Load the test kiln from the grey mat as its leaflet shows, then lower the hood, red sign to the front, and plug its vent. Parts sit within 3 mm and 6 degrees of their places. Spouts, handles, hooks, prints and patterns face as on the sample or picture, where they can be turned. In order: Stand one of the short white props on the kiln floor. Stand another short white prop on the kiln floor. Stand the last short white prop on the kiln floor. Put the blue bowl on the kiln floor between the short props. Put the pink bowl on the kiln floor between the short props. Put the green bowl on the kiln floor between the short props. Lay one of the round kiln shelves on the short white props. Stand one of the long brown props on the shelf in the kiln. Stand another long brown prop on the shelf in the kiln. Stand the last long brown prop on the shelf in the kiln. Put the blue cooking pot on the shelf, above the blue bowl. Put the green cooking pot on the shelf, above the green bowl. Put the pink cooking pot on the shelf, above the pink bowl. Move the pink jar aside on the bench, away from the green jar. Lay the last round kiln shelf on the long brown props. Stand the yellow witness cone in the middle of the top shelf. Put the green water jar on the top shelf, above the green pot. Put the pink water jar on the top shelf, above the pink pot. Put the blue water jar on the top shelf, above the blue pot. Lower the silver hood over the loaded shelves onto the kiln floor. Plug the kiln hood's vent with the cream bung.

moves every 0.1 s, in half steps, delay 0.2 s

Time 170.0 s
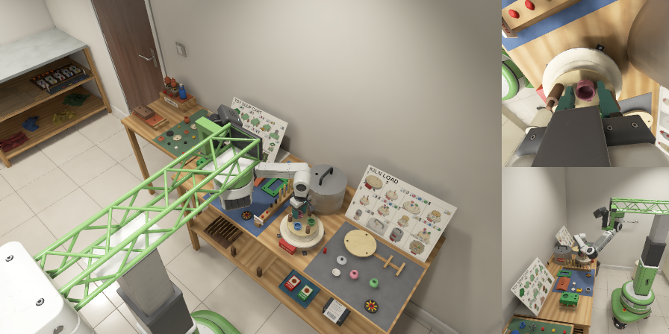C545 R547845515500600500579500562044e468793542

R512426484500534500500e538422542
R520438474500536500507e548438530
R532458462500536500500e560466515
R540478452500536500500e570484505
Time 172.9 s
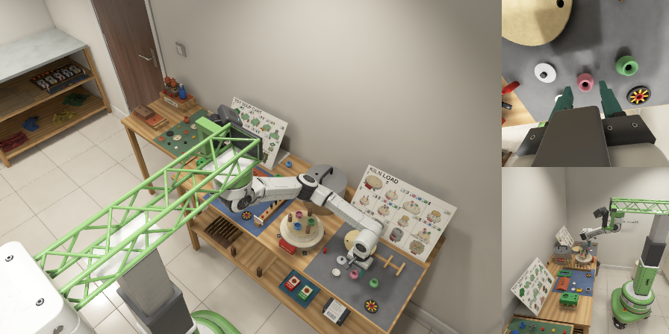C545 R603863447500600500574500433051e548787506

R500534500
R500534500
R500532500
R500526500
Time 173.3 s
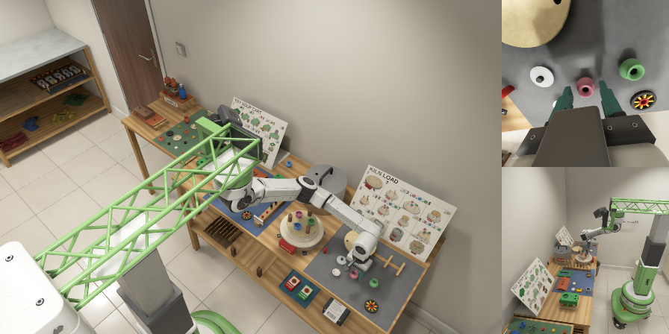C545 R603870447500600500574500433051e547791504

R500516500
hold
hold
R500498500498498500482
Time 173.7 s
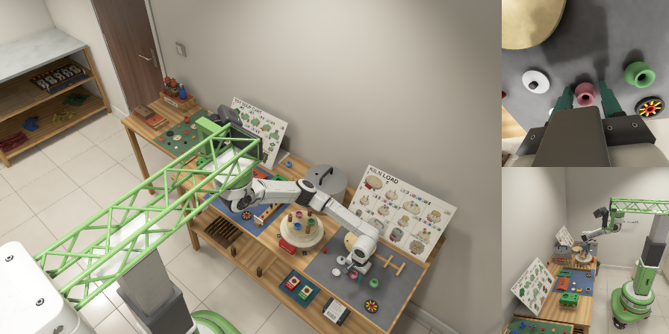C545 R603874447500600500574500433051e546792503

hold
R500500500500500500500
hold
hold
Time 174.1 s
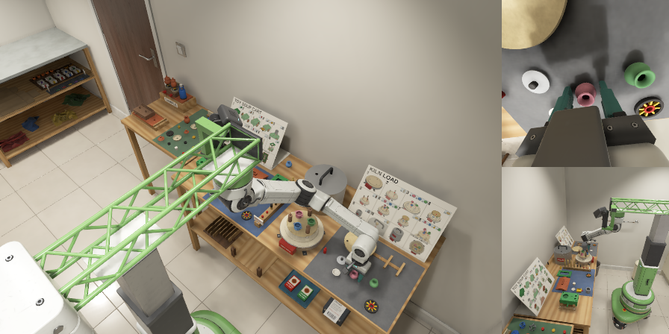C545 R603874447500600500574500433051e546793503

hold
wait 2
R498498500500500500495
hold
R500500500
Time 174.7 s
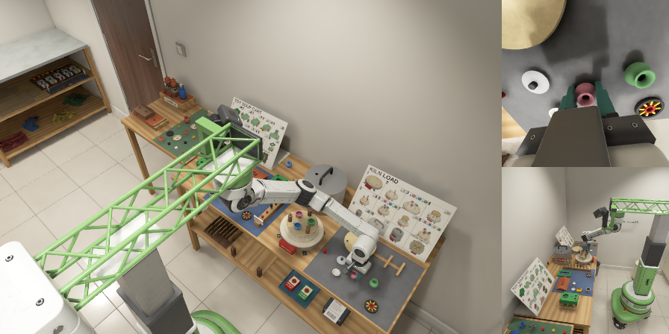C545 R603874447500600500574500433037e546793503

hold
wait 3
R500482500500504500500
R498466502500508500500
R488464504500518500500e502476522
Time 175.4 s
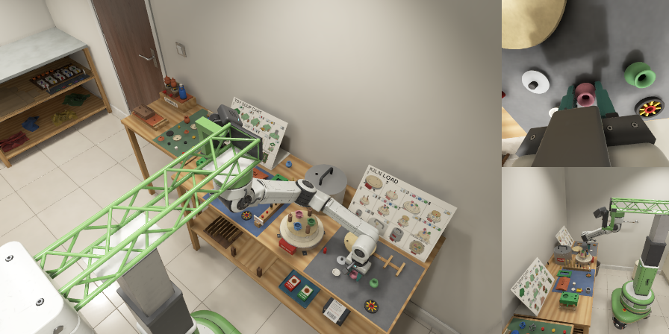C545 R603874447500600500574500433037e546792503

R476468506500528500500
R456470512500536500500
R436474517500538500500
R418478523500536500500
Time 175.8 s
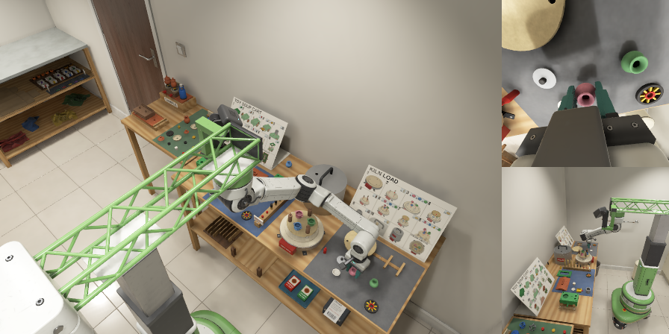C545 R599866448500600500562500422037e545788510

R406482525500536502500e455486562
R404490525500536502500e457484558
R412498523502536502500e462486548
R430508519502536502500e470490534
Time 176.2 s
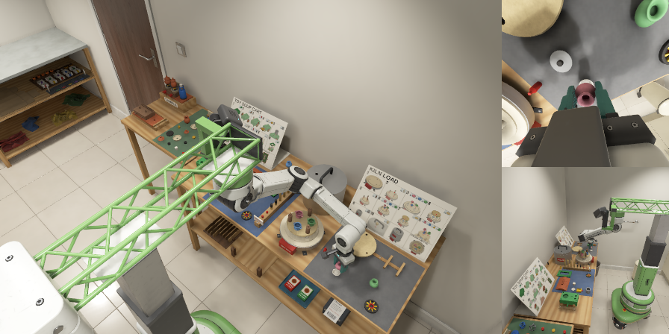C545 R581862453501600500538499408037e535785523

R450514514500536500500
R472522508500530500500
R490528504500522500500
R498532500500512502500
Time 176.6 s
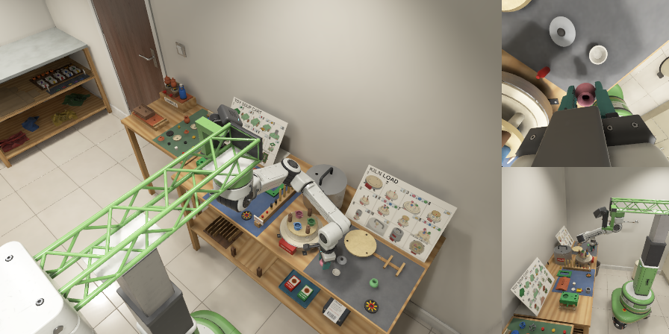C545 R568864457501600500512500401037e530784528

R498532500
R500520500
R502508500
hold
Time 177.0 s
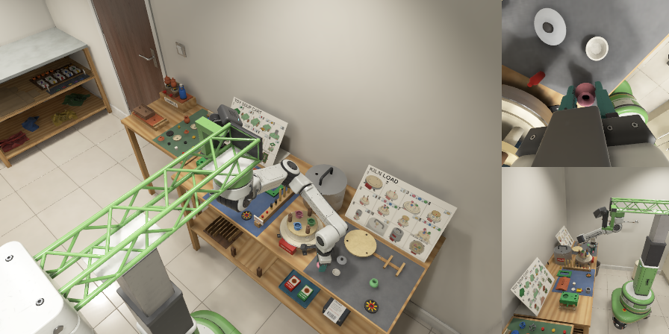C545 R567871457500600500505500400037e530787527

hold
hold
R500504498
R500510498
R500512498
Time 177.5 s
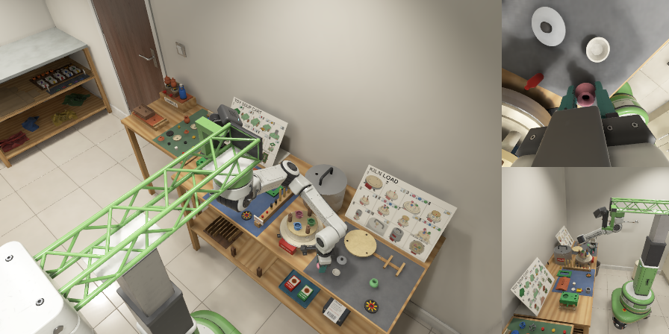C545 R567871457500600500505500400037e530787527

R500510498500500498510
R500506500
R500502500500500500500
hold
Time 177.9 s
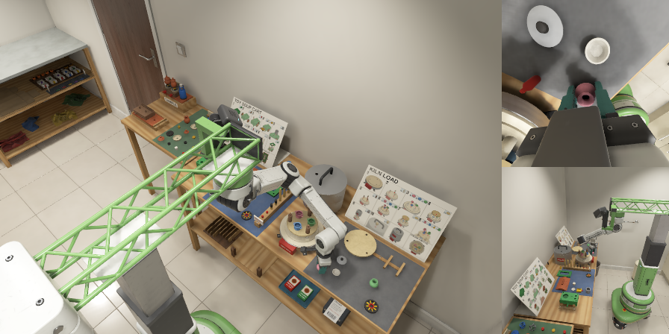C545 R567874457501600500505500400037e529789526

hold
hold
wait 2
R498480500e506484506
R500460502502500500500
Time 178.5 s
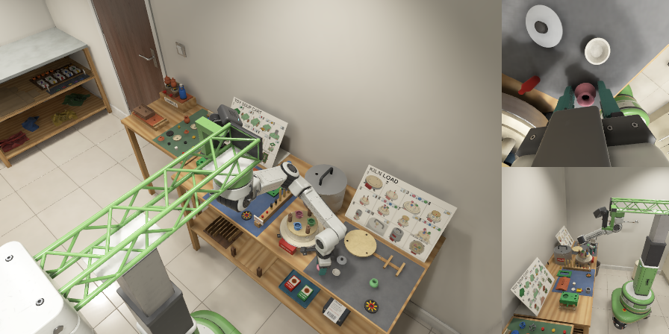C545 R567874457500600500505500400047e530789526

R500448502508502498500
R502448502516504498500
R504450506524506496500
R510454510530508496500
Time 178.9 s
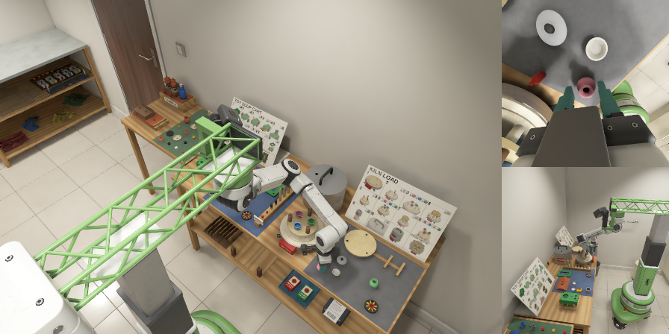C545 R567865457501600504504504400047e534782526

R516458510534510496500e562458459
R520464510536510494515e562460453
R526470512536510494500e558464449
R532472514536510494500
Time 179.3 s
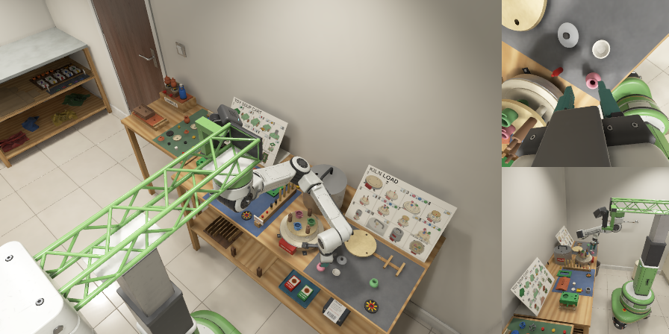C545 R570856459506596526498526404047e546774519

R540476512534510494500
R546482514534508494500
R552488517536508494500
R556490515536510494500e543470430
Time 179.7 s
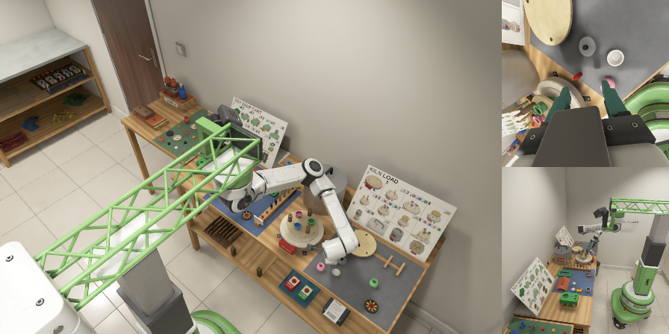C545 R579850463513584552493553416062e556768507

R564494515534510494500e543466422
R574498517534510494500e535478422
R576504517534510494500e525498426
R572506515534510494500e517512430
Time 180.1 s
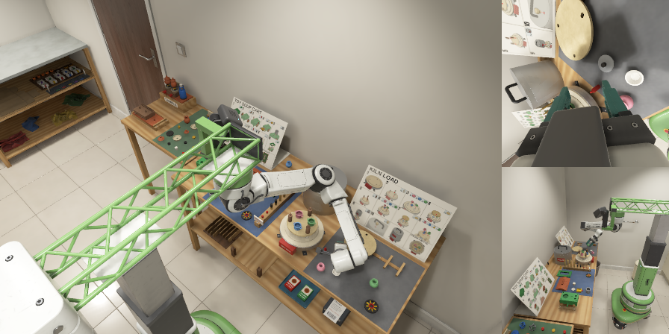C545 R593849466521567571490574433062e564763491

R562510513534510494500e511524430
R552512513534510494500e507526430
R540512510534510494500e503532430
R528512506534510494500e495542442
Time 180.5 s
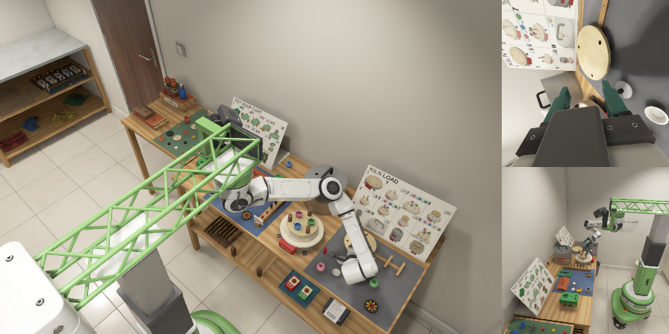C545 R607851469529546584490589455062e567767475

R516512504530508494500e490544454
R508514502524508496500
R504522500514506498500
R500528500
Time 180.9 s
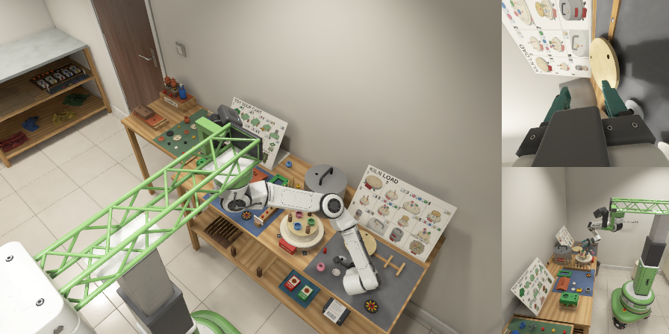C545 R611853470535527590491596475062e565775465

R498522500
R498508500500500500500
R500500500
hold
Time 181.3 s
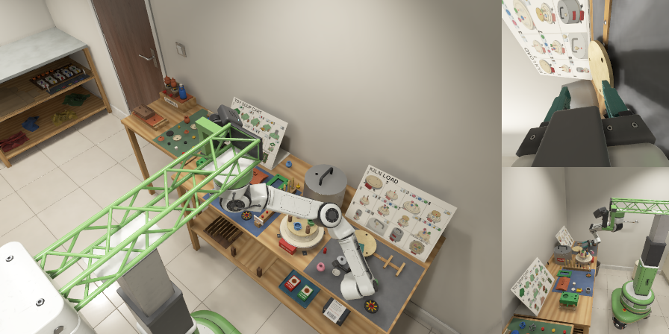C545 R611858470537523590491597479062e564780462

hold
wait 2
R500516500
R500530500
R502534502
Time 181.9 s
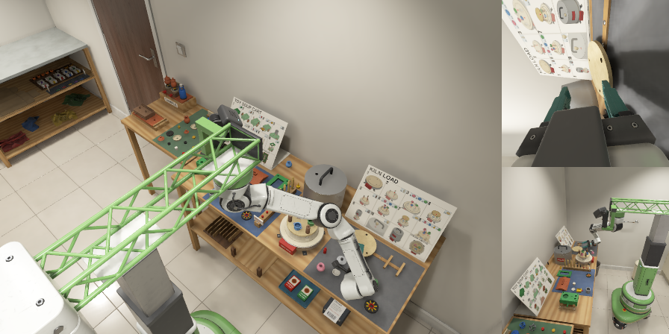C545 R612859470536523590491597479062e563781461

R504528506
R506516514
R506504518
R508500520
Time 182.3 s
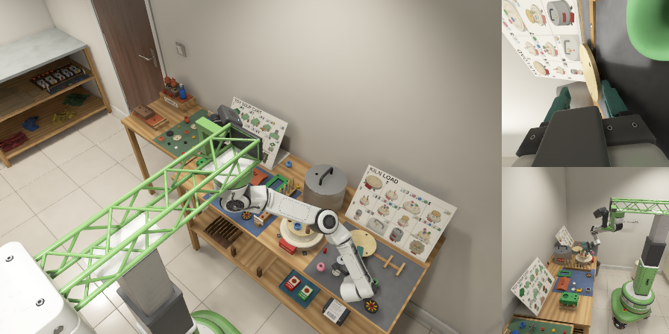C545 R612865472536522590491597479062e561786459

R508500518
R504498512
hold
R500498500500498498500
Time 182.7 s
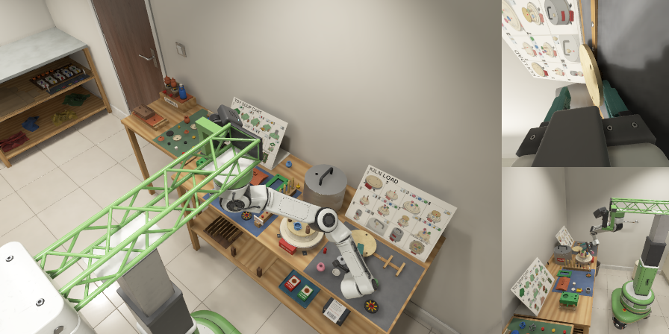C545 R614865475537523590491597479062e561785462

R500498500500498498460
R500500500500500500460
R500500500500500500460
R500498500500500500500
R500498500
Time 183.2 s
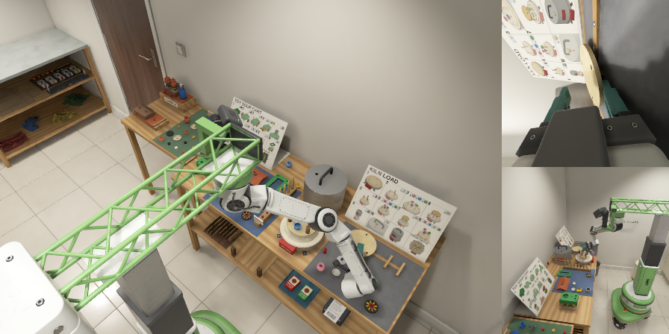C545 R614865475536522591492597479062e561786462

R500498500500500500460
R500500500500500500460
R500500500500500500462
hold
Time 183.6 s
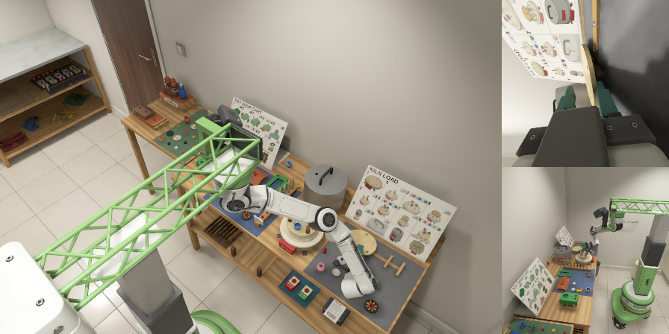C545 R614865475536523591492597479033e561785462

hold
hold
hold
hold
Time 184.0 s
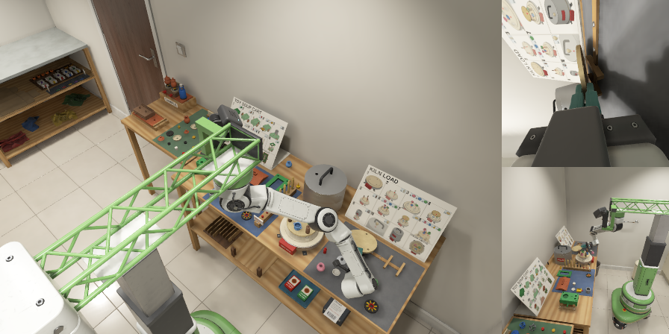C545 R614865475536523591492597479008e561786462

hold
R498492498506500498500
R498484496512500496500
R498474494518500492500
R496468490524502490500e494508462
R496468490524502490500e492508462
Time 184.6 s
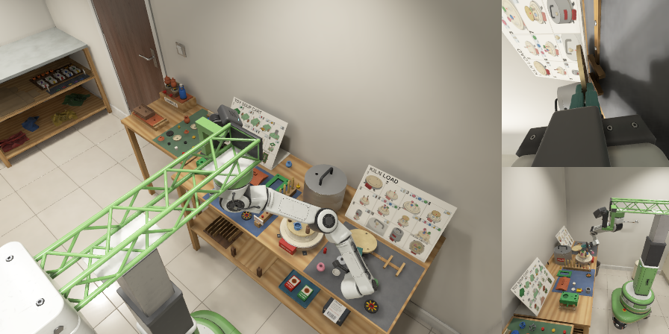C545 R614862475537515592495599486008e560786459

R496468492520500492500
R498456496512500496500
R500438498506500498500
R500418500
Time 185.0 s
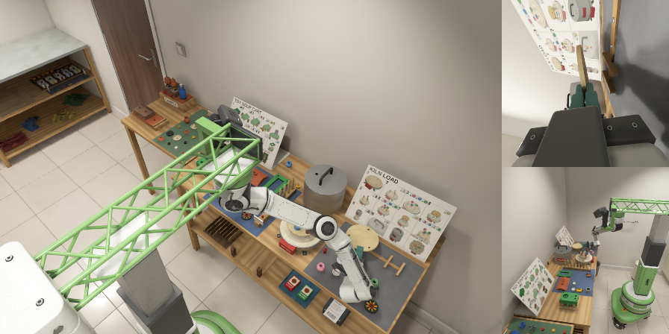C545 R613856473538501593499600499008e560786455

R500408500e534412520
R500406502e532404500
R500412500e524408492
R498430500e514430496
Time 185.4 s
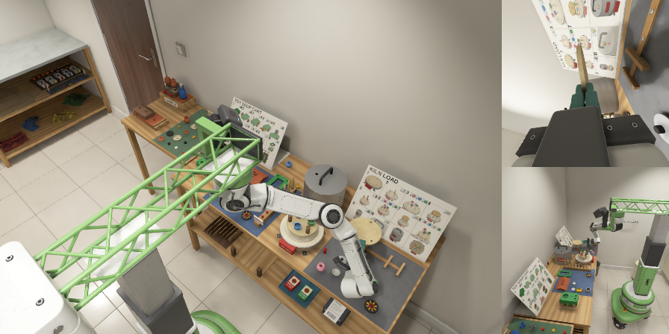C545 R613837473538500592500600500008e568768459

R498452498e508456494
R500476500
hold
R500496500
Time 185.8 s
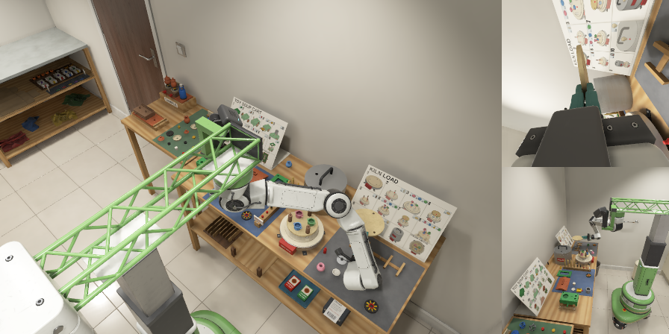C545 R613826473538500593500600500008e570756459

hold
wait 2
B498501500
B492505500
B483511500
